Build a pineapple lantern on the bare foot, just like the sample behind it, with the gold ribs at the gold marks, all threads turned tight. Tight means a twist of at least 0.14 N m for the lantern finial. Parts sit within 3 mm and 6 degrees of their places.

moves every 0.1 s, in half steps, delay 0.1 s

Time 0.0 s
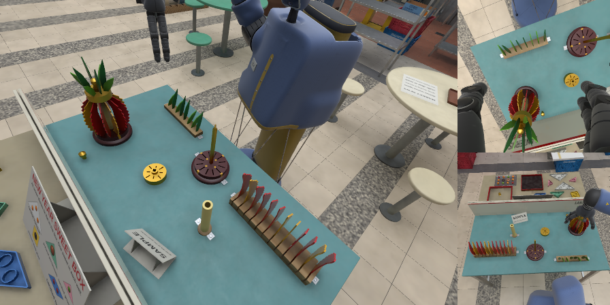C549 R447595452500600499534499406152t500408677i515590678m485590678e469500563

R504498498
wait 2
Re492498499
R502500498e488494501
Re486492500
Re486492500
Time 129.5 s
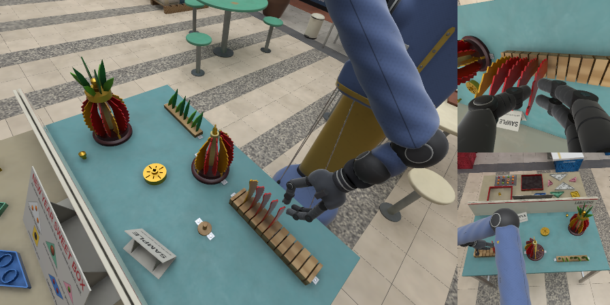C549 R567653333460591509556532424008t500484677i515515677m485514678e555514403

hold
hold
hold
hold
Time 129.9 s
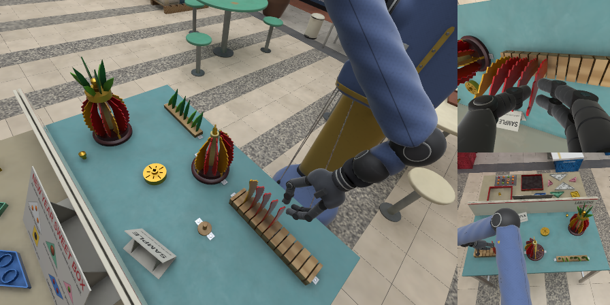C549 R567653333460591508557531424008t500484677i515515677m485514678e555514404

hold
R502498502
hold
hold
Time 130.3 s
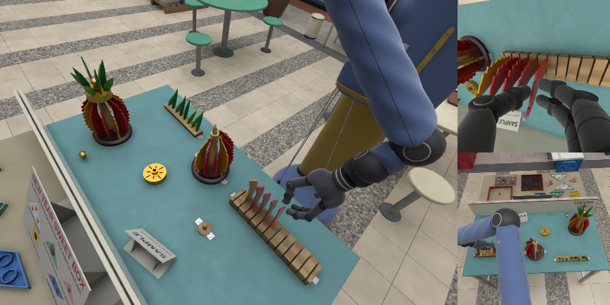C549 R567653333460591508557531424008t500484677i515515677m485514678e555514404

hold
Rt500493500i500506500m500507500
hold
hold
Rt500498500
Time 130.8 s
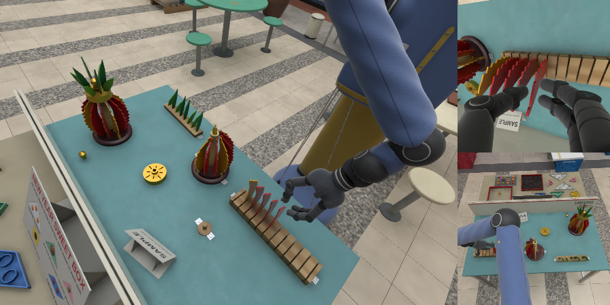C549 R567653333460591508557531424020t500478677i515520677m485520678e555514404

hold
hold
R498516498e513502487
R494534497e522500480
R496536496e516512482
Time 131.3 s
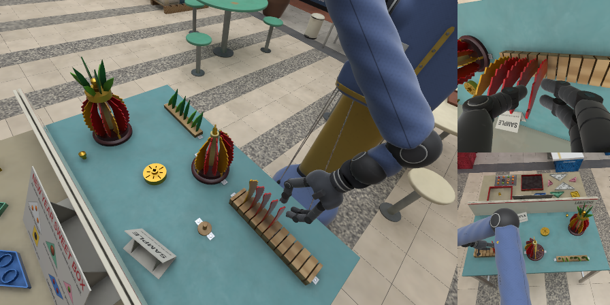C549 R566656333460591508557531424021t500477677i515521678m485521678e556514403

R496530496e506522487
R496528496
R498524496
R502514496500500500500
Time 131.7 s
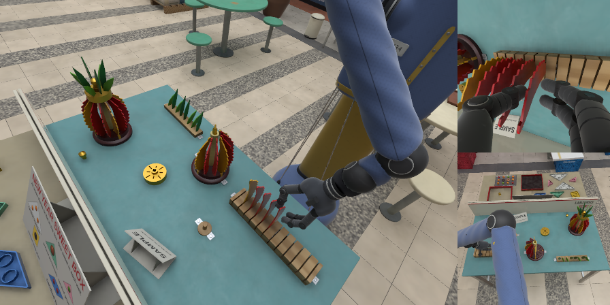C549 R564664332460591508557531424021t500477677i515521678m485521678e558518400

R502502498
hold
hold
Rt500505500i500496501m500496501
Ri500491497m500491497
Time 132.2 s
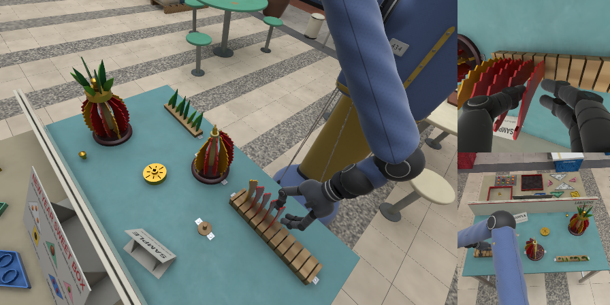C549 R564664332460591508557531424021t500478677i515521678m485521678e558518399

Rt500504500
Ri500491497m500491497
Rt500502500i500492497m500492497
Ri500492496m500492496
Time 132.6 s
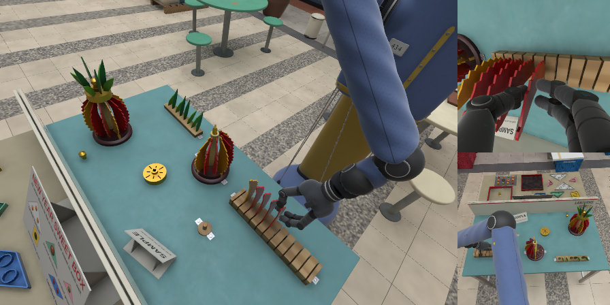C549 R564664332460591508557531424008t500481677i515511675m485511675e558518399

Rt500503499i500492496m500492496
Ri500492496m500492496
Ri500493497m500492496
Rt500503498i500492496m500492496
Rt500504498i500492496m500492496
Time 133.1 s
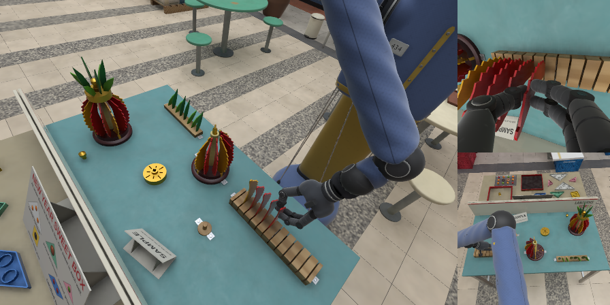C549 R564664332460591508557531424000t500481677i515503671m485504671e558518399

Rt500506497i500492495m500492495
R502496500t500508497i500492496
R504486500t500510497i500492496m500492496
R504474500
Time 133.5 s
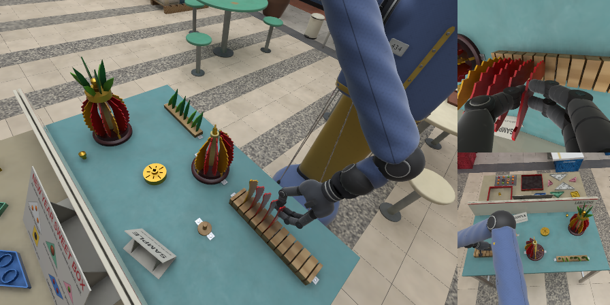C549 R564664332460591508557531424000t500480677i515501670m485501670e558518400

R502460500
R502446500
R504426500e504456515
R504408500e508442519
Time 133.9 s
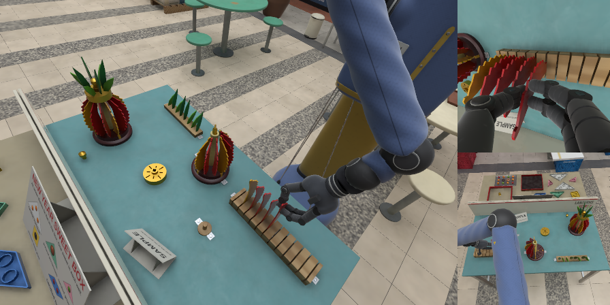C549 R565655332460591508557531424000t500480677i515500670m485500670e558510403

R502390500e509432525
R502378500e509430529
R502372500e513428532
R502374500e515430532
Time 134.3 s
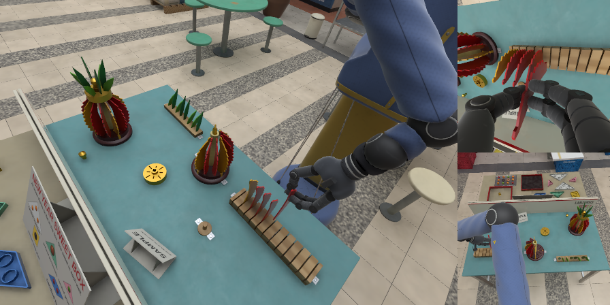C549 R565631332460592508557531424000t500480677i515500670m485500670e560494410

R495376506502496500500e510430539
R484384514502484500500e498432554
R458418538502460500500e464442587
R433456561500438500500e430458621
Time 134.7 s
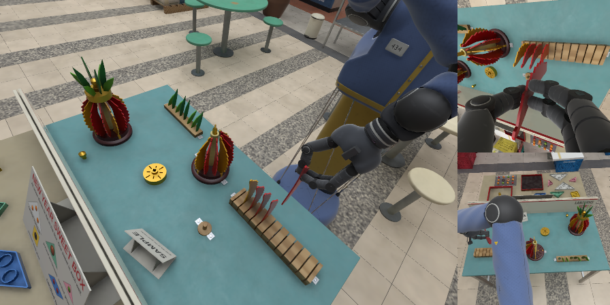C549 R562606334460592504564531429000t500480677i515500670m485500670e558478424

R424484570500430500500e412476637
R424494568500430500500e420482640
R429498562500432500500e430488641
R435496557500434500500e428504645
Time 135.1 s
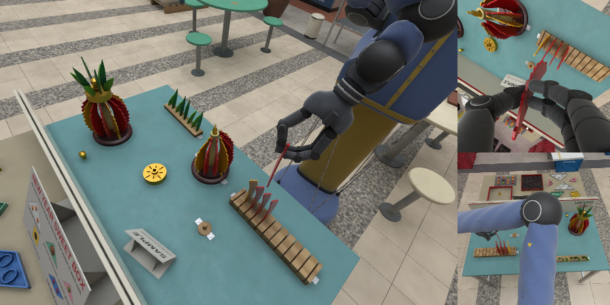C549 R547603346462591487588532464000t500480677i515500670m485500670e545473446

R437496557500436500500e427520647
R435496557498436500500e431532651
R433498559498436500500e437542652
R431498559500436498500e445548647
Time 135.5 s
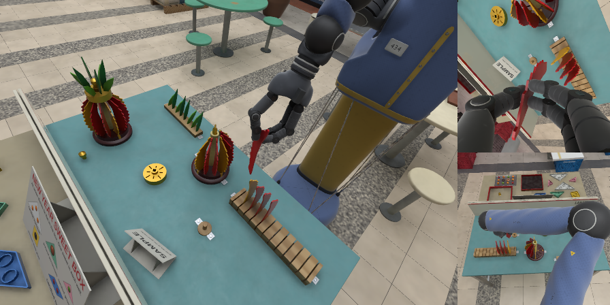C549 R532603358472591470594532509000t500480677i515500670m485500670e531475477

R429496559500434498500e454552638
R427496558498432500500e466550627
R427496560498430500500e476546610
R425496560500430500500e482542589
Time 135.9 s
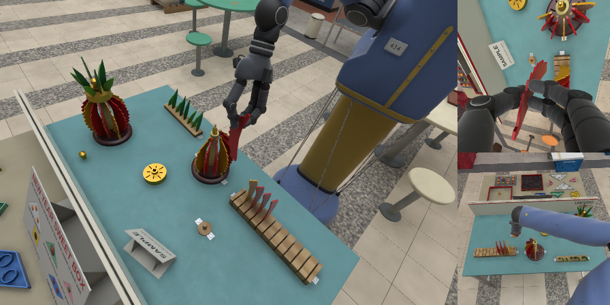C549 R515604372492591460576531557000t500480677i515500670m485500670e522486511

R423496562500428500500e489532563
R421498560500428500500e494518536
R423498560500430500500
R425500558500430500500e491514491
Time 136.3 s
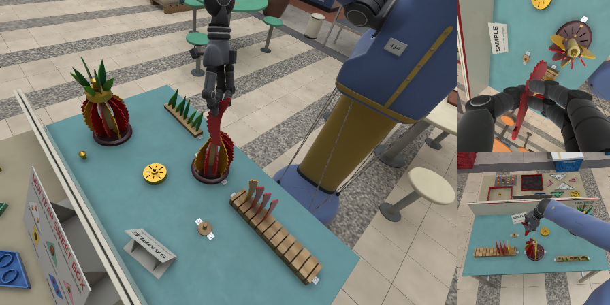C549 R500604384511591461543531585000t500480677i515500670m485500670e521490520

R427514556500432500500e483526472
R434532551500438500500e479536457
R458566534502460502500e468566464
R482594516502480502500e460594479
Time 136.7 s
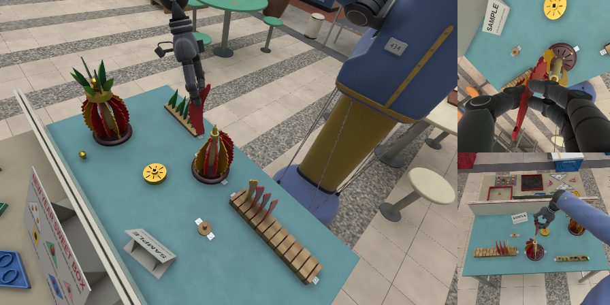C549 R483608397530591471494532594000t500480677i515500670m485500670e516498516

R497606506e459608491
R502602502e466600494
R508600501
R510598501
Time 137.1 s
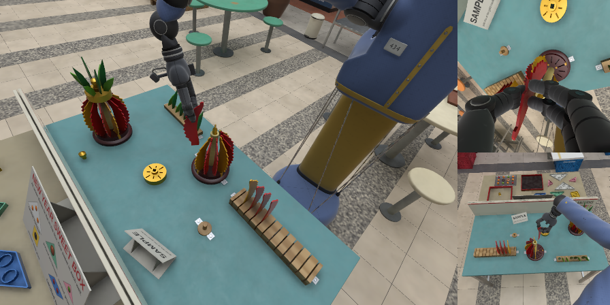C549 R482629398531591473489531594000t500480677i515500670m485500670e510514515

R516586502e483568492
R522574504e483578504
R524560505e487574511
R521550506e491562511
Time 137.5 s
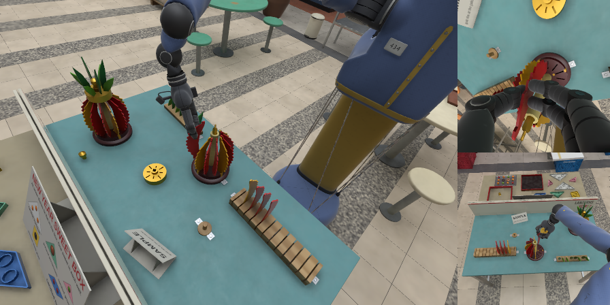C549 R485650399531591474489531594000t500480677i515500670m485500670e506531516

R516528504e495538508
R508508501
R504496498
hold
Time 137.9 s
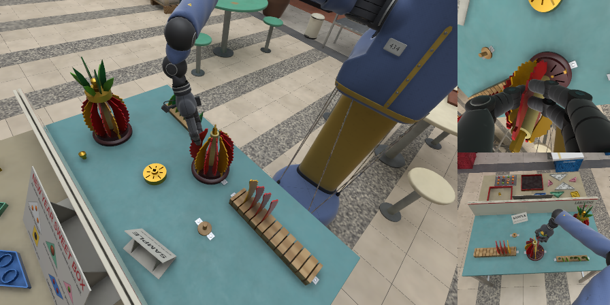C549 R487656399531591473489531594000t500480677i515500670m485500670e506535517

hold
hold
R504498500
R506498499
R506498497
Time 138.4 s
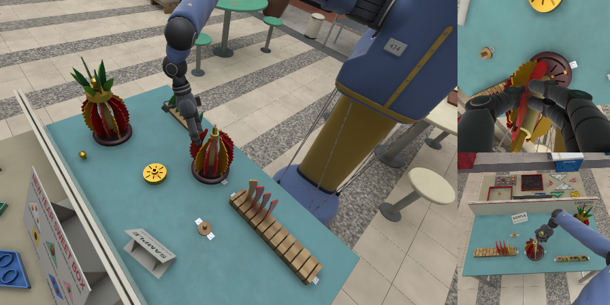C549 R487656399531591473489531594000t500480677i515500670m485500670e506535517

R504500498
R502502500
R502502500
R504500500
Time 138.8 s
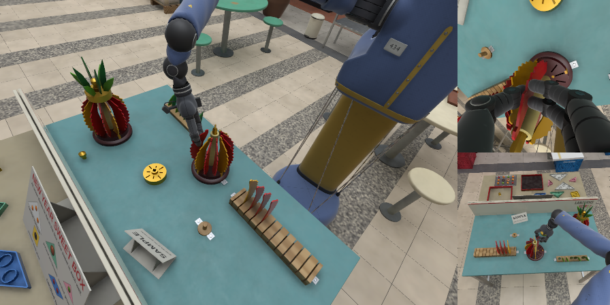C549 R487657399531591473489531594000t500480677i515500670m485500670e506536516

R504500500
R502502500
R502502500
hold
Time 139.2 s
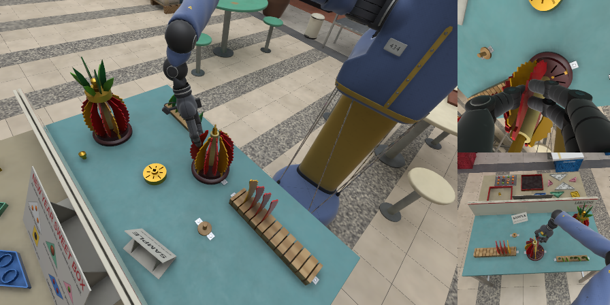C549 R487658399531591473489531594000t500480677i515500670m485500670e506536516

hold
hold
R504502500
R504510500
R504512500
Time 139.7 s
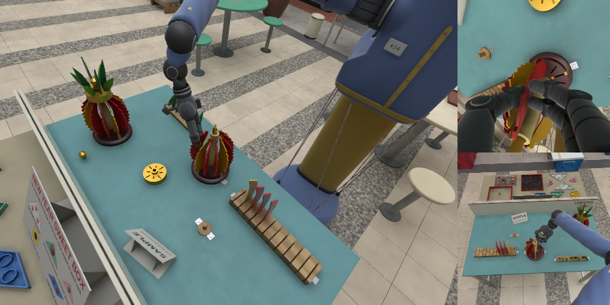C549 R487658399531591473489531594000t500480677i515500670m485500670e506537516

R502512500
R504510500
R504506500
R504500500
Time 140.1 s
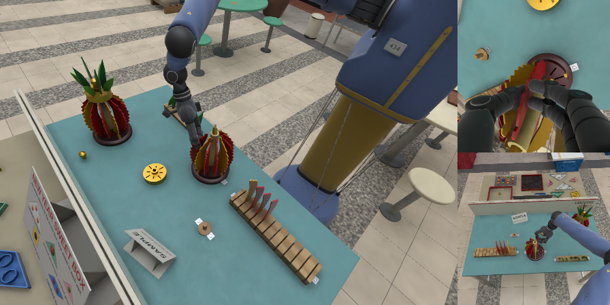C549 R487662399531591473489531594000t500480677i515500670m485500670e505538516

hold
hold
R502500500500498500500
hold
hold
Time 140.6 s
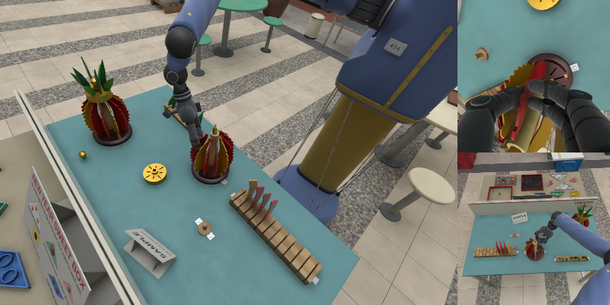C549 R487662399531591473489532594000t500480677i515500670m485500670e505538515

Rt500495500i500505503m500505503
Rt500494500i500507504m500507504
Rt500495499i500508504m500508504
Rt500496499i500506503m500506503
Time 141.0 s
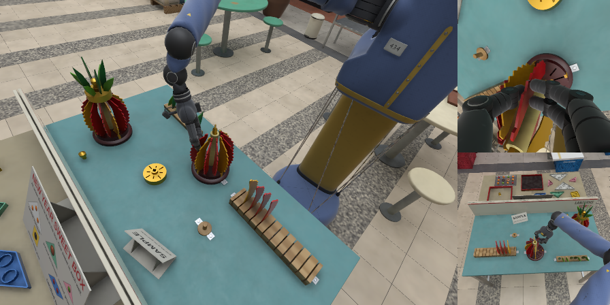C549 R487662399531591473489532594007t500475677i515504673m485504673e505539515

Rt500500499i500501502m500501502
Rt500502500
hold
R504496500
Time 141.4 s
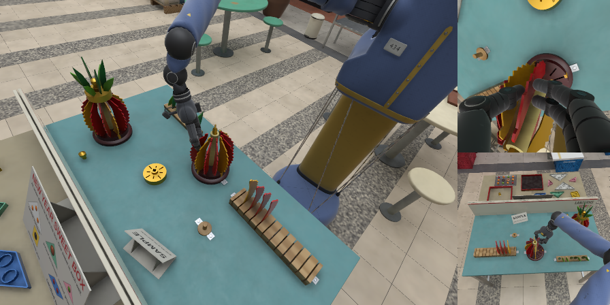C549 R487662399531591473489532594010t500475676i515507675m485507675e505539515

Ri500499500m500499500
hold
hold
hold
R498474500i500516503m500516503
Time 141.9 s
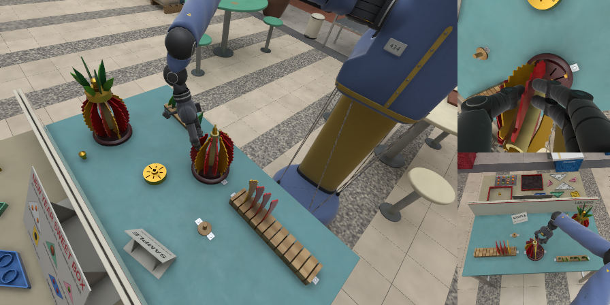C549 R487662399531591473489531594008t500476677i515506675m485506675e505539515

R492452499
R490434497
R492426497
R496404498
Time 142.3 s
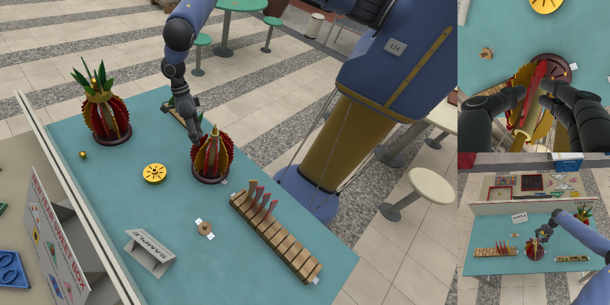C549 R486654399531591473489532594022t500476677i515520678m485520678e506535516

R504386496500504500500m500501500e509452509
R526384485502520496500
R549400473505540492500
R568442463503556488500
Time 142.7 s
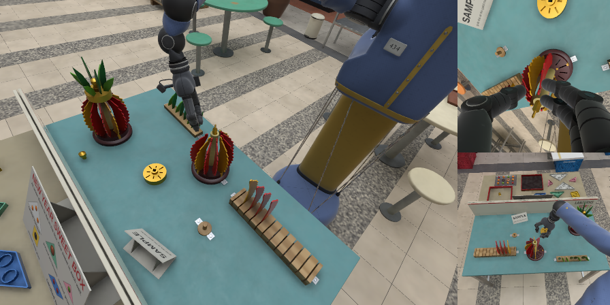C549 R486632397530591471495532595024t500476677i515522678m485522678e508526521

R577478456502566486500
R582496453500570484500e499532530
R582498451498570484500
R584496451494570485500
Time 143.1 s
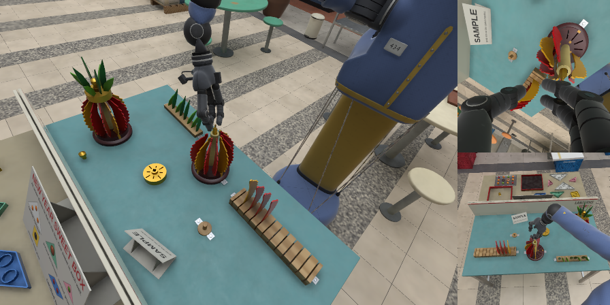C549 R501625388522589461541528587024t500476677i515522678m485522678e508530528

R588498451492572485500
R590498452490574485500e496522496
R588500451489572487500e495510475
R582498451487568490500e493508457
